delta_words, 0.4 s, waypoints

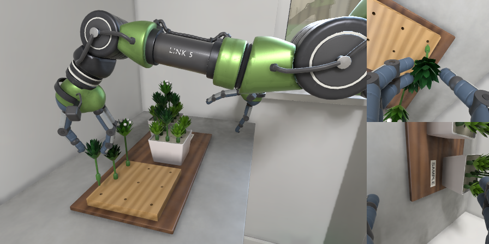R 145 271 750, -69 72 11, -71 -70 11, 126, tips 0 -75 146, 12 74 147, -12 74 147. L -202 229 442, -2 99 13, -99 -1 -12, 34, tips 0 24 148, 12 -27 149, -12 -26 149. Base. Camera 1216, 0 37 93, 100 0 0

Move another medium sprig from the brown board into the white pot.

R right 0 tipaway 0i500500500m500500500 L right 30 up 94 away 43 cw 4 close 15t500493498i500505499m500505499 B500500500
